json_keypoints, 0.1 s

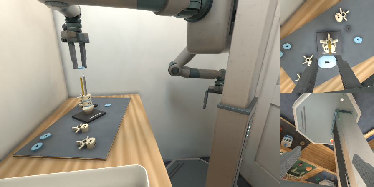R 45 -220 767, -10 52 -85, -99 0 12, 128. L 522 488 1104, 0 0 -100, 30 -95 0, 46. Base. Camera -235 793 1192, 68 -67 -31, -71 -71 -2
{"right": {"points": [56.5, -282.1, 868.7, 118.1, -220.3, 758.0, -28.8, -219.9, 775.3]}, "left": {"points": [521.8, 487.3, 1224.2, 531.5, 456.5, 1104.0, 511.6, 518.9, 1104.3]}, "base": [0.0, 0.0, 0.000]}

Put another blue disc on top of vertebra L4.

{"right": {"points": [56.4, -282.1, 868.7, 118.0, -220.3, 758.0, -28.9, -219.9, 775.3]}, "left": {"points": [520.3, 479.5, 1206.8, 526.2, 451.7, 1087.0, 513.5, 505.9, 1086.7]}}
